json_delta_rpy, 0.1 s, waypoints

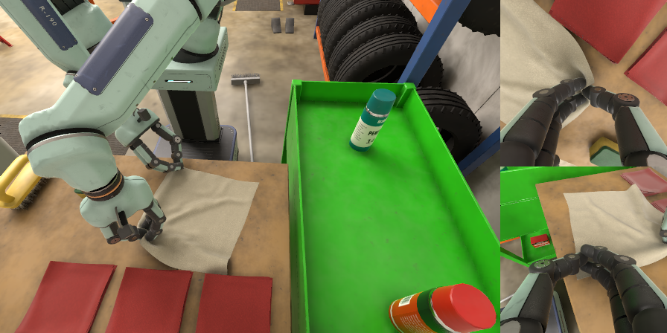R 489 190 828, 30 64 -70, 91 -43 0, 0, tips 0 -4 173, 15 4 176, -15 3 175. L 685 173 838, 3 -1 -100, 63 -77 2, 0, tips 0 9 176, 15 -4 179, -15 -5 179. Camera 872 433 1345, -60 -6 -80, -8 100 -2

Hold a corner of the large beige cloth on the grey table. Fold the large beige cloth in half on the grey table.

{"right": {"position": {"x": -2.5, "y": -0.5, "z": -7.4}, "rotation": {"roll": 0.2, "pitch": -0.1, "yaw": 0.1}, "thumb": {"thumb_x": 0.0, "thumb_y": 20.9, "thumb_z": -12.2}, "index": {"index_x": 0.0, "index_y": -17.2, "index_z": -9.1}, "middle": {"middle_x": 0.0, "middle_y": -17.9, "middle_z": -8.2}}, "left": {"position": {"x": -18.8, "y": -0.8, "z": 12.2}, "rotation": {"roll": -2.3, "pitch": -6.3, "yaw": 7.9}, "thumb": {"thumb_x": 0.0, "thumb_y": -27.4, "thumb_z": -15.5}, "index": {"index_x": 0.0, "index_y": 22.2, "index_z": -12.0}, "middle": {"middle_x": 0.0, "middle_y": 24.2, "middle_z": -13.0}}}
